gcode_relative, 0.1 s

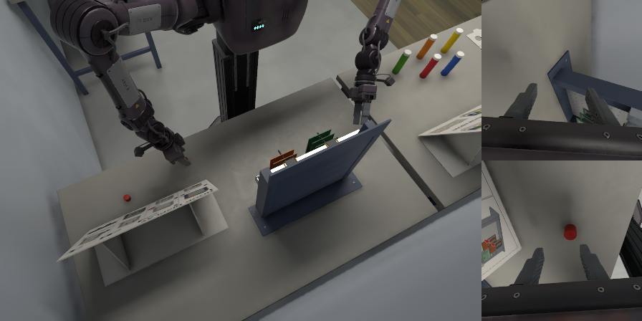R 244 -375 863, 8 31 -95, -100 1 -9, 51. L 418 227 915, 71 -44 -55, 48 -28 83, 70. Base. Camera 770 -411 1828, -39 19 -90, 44 90 0

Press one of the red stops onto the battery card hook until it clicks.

T1 G91 G1 X-3.8 Y-5.7 Z-1.4 A0.0 B1.6 C0.0 S51.5
